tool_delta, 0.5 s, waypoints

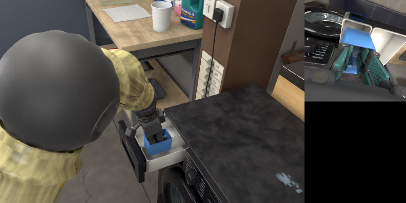R 17 672 626, 19 96 18, -38 -10 92, 18. Camera 1544, 1 63 78, 100 -1 0

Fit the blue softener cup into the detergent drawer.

R506496525499498500504
